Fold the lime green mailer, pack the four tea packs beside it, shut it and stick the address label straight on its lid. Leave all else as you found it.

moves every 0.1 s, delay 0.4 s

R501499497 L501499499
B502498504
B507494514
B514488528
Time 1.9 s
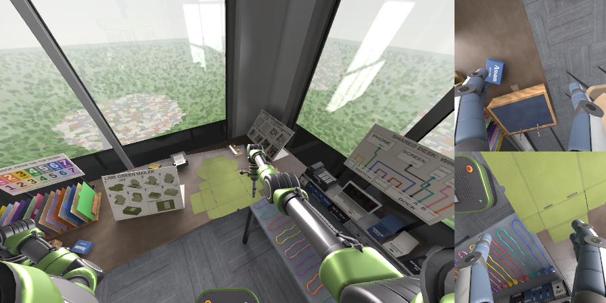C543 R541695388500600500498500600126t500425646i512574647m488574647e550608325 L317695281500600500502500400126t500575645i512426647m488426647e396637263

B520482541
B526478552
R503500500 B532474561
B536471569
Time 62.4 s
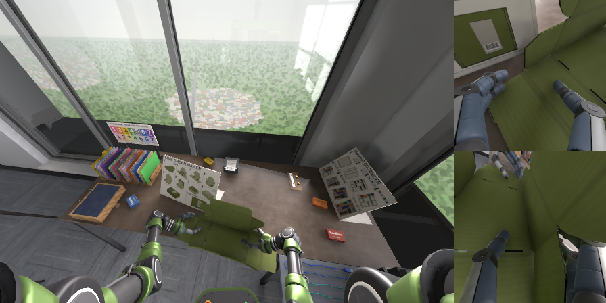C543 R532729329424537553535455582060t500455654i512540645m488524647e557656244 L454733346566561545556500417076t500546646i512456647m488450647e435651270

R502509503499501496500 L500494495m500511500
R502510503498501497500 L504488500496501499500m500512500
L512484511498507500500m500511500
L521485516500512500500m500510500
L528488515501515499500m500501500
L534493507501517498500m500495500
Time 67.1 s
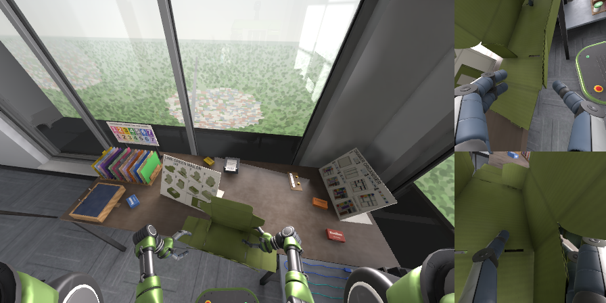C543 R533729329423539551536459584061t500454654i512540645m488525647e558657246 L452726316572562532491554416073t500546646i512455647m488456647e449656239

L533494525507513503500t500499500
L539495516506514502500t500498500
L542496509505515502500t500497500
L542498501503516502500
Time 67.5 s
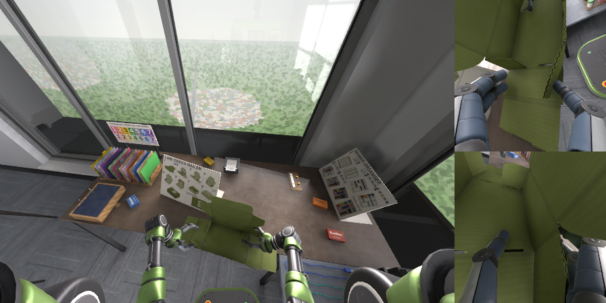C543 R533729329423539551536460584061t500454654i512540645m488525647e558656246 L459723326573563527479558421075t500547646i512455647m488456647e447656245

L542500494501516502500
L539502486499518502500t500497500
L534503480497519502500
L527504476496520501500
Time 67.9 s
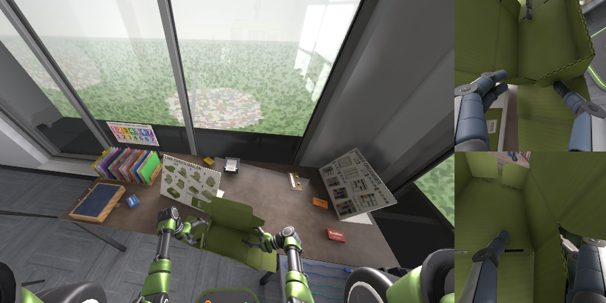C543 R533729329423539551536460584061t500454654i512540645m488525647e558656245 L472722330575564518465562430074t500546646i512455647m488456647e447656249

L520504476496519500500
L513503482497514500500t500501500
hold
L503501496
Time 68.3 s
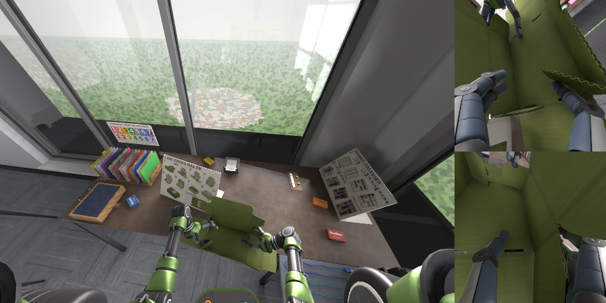C543 R533729329423539551536460584061t500454654i512540645m488525647e558656245 L483723324575566502450559437071t500544646i512455647m488456647e448656250

Lt500502500
hold
hold
Lt500502499
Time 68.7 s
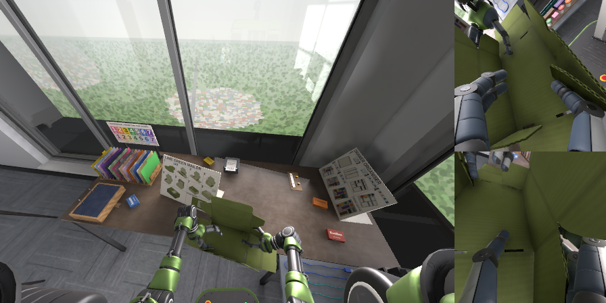C543 R533729329423539551536460584061t500454654i512540645m488525647e558656245 L486723319575566491442558442071t500544646i512455647m488456647e448656251

L496497506502497500500
L489490516505490500500t500502500
L480486524507484500500
R501508501503501495500 L471486527507479500500
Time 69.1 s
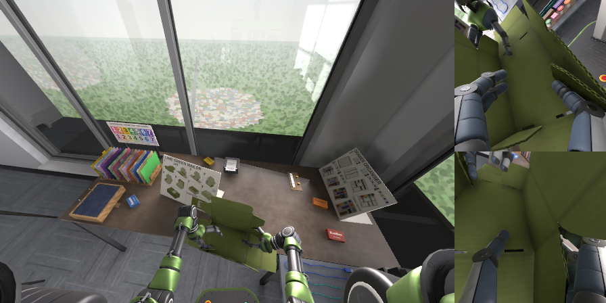C543 R533729329423539551536460584061t500454654i512540645m488525647e558656245 L486724319575566491442558443072t500545645i512455647m488456647e448656251

L464491524505478500500
L457496520501477499500
L453501513498477498500t500499500
L450503506495477498500
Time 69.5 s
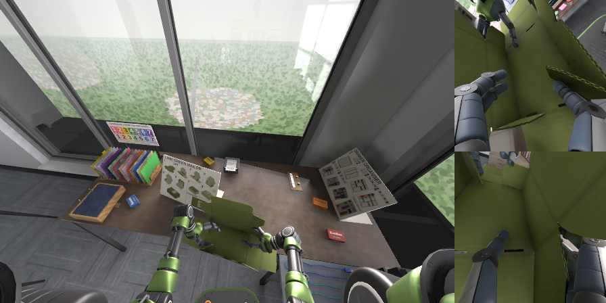C543 R533729329423539551536460584061t500454654i512540645m488525647e558656245 L481720325575566505450561439074t500546645i512455647m488456647e448656249

L450506497492478498500
L450508491491478498500
L451509486490479498500
L451509484489479498500
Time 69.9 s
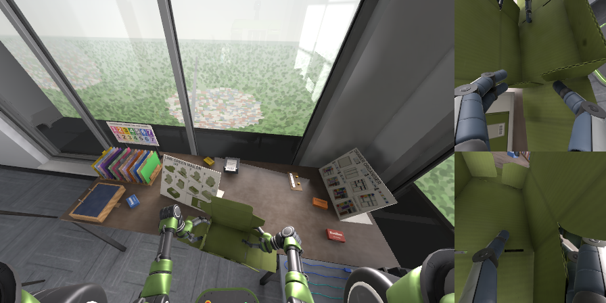C543 R533729329424539551536459584061t500454654i512540645m488524647e558656245 L466719331573565524468562428074t500546645i512455647m488456647e447656247

L459508486491482498500
L474505491
L488503496497494500500
hold
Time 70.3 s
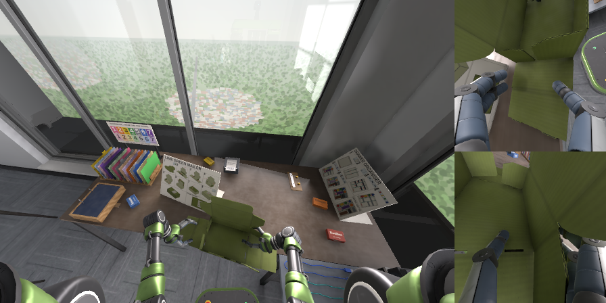C543 R533729329424539551536459584061t500454654i512540645m488524647e558656245 L450722327567566534489554417073t500546645i512455647m488456647e446656246

hold
hold
L495505495501495498500
L490511490502490496500
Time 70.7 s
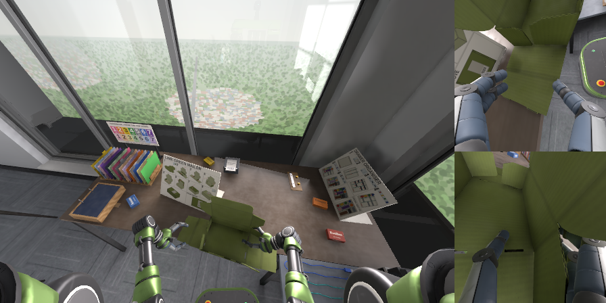C543 R533729329424539551536459584061t500454654i512540645m488524647e558656245 L443723325565567537498550413073t500546645i512455647m488456647e446656246

L486517487503486494500
L487521488503484494500
L490525491503483494500
L494527495504483495500
L498521502505486496500
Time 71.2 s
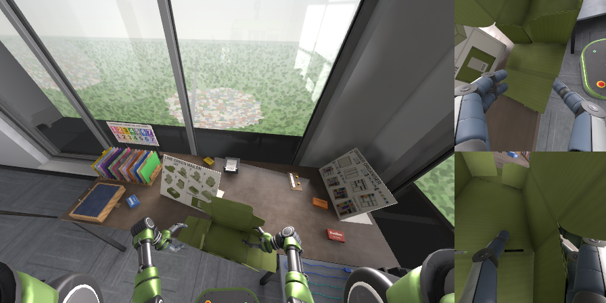C543 R533729329424539551536459584061t500454654i512540645m488524647e558656245 L441725323564565542505551414073t500546645i512455647m488456647e447656243

L502512510507490497500
L505504515508492497500
L507500517508494498500
L506497513
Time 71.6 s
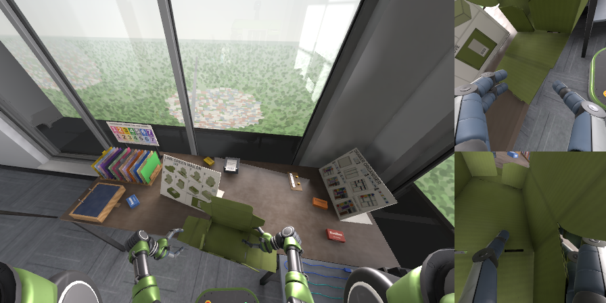C543 R533729329424539551536459584061t500454654i512540645m488524647e558656245 L438733321558558557525554420073t500546645i512455647m488456647e448656241

L504494508503498499500
L500486504499498499500
L497478504497498498500
L493472511494497498500
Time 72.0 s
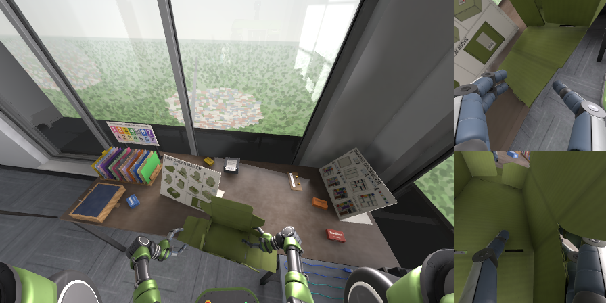C543 R533729329424539551536459584061t500454654i512540645m488524647e558656245 L439734326555551566533559426073t500546645i512455647m488456647e449656241

L493469518492497497500
L499468517491498497500
L507467510491499496500t500498500
L516466503492501497500
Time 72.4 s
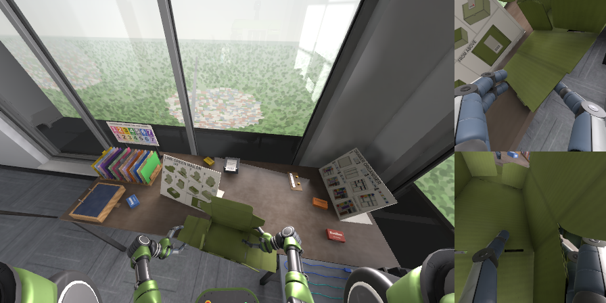C543 R533729329424539551536459584061t500454654i512540645m488524647e558656245 L438729327555552566535557426074t500546645i512455647m488456647e449656240

L521466499493502499500
L527469497493503504500
L531474496494504509500t500497501
L534481496494505515500
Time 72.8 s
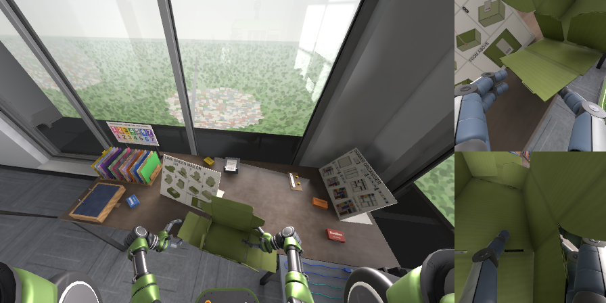C543 R533729329424539551536459584061t500454654i512540645m488524647e558656245 L439718331555556562538548421074t500547645i512455647m488456647e448656242

L535487495495507518500
L532494489498509518500t500499500
L528500482502511517500
L525505476504512516500
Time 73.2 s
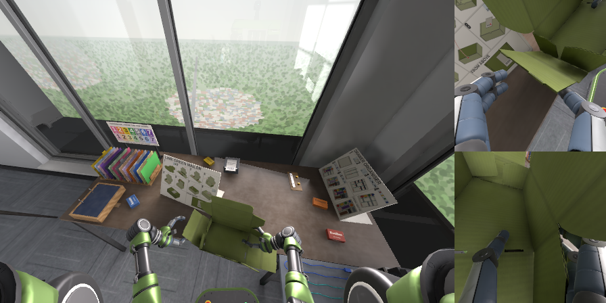C543 R533729329424539551536459584061t500454654i512540645m488524647e558656245 L446710330554563556533545417073t500545646i512455647m488456647e450656237

L522506473505513515500t500502500
L515505469505512514500
L509504467503512513500t500503499
L507505467502511512500
